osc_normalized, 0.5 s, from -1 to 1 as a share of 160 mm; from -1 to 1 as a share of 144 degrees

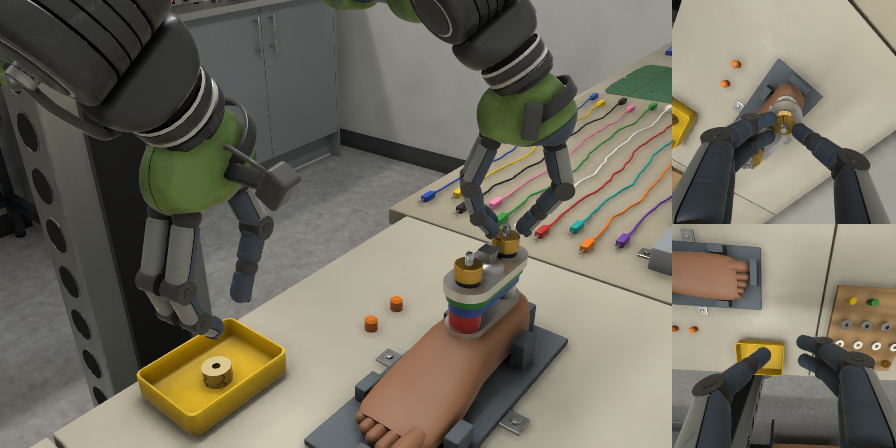R 528 -265 192, 0 0 -100, 15 -99 0, 28, tips 0 -23 146, 12 22 147, -12 23 146. L 614 40 162, -4 -3 -100, 84 54 -5, 17, tips 0 17 145, 12 -16 147, -12 -17 146. Base. Camera 865 -500 464, -60 65 -47, 75 66 -4

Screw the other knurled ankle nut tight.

[0.000, 0.000, 0.000, 0.000, 0.000, 0.000, 0.56, 0.000, 0.000, 0.000, 0.000, 0.000, 0.000, 0.000, 0.000, 0.000, -0.006, 0.003, -0.002, -0.001, -0.001, 0.417, 0.73, 0.000, 0.000, 0.000, 0.000, 0.000, 0.000, 0.000, 0.000, 0.000, 0.000, 0.000, 0.000]
